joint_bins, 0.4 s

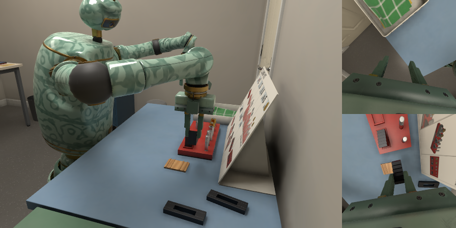R joints 124 61 -101 104 -117 113 -71, 519 -331 122, 0 0 -100, 97 -24 0, 25. L joints 116 50 -86 107 142 -122 36, 514 235 144, 0 -1 -100, -90 -44 0, 55. Torso joints 185. Base. Camera 467 -986 430, -2 93 -36, 100 3 2

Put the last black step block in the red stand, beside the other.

124 105 136 138 134 125 162 0 127 128 128 128 127 128 128 128 129 128 128 128
